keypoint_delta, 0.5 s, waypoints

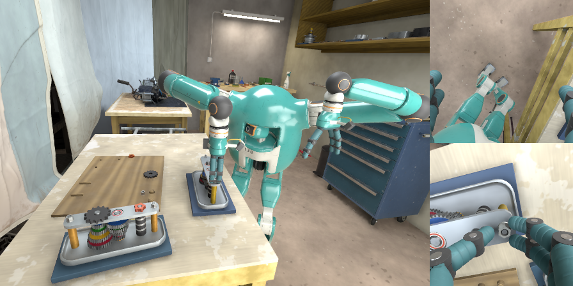R 27 375 661, 0 100 -1, 2 -1 -100, 15, tips 0 -17 146, 12 16 146, -12 16 146. L 394 285 727, 0 100 0, -90 0 -43, 126, tips 0 75 145, 12 -74 147, -12 -74 147. Base. Camera 503, 3 36 93, 100 -7 0

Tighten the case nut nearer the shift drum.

R498501498465499483535499518t500500500i500500500m500500500 L500500500
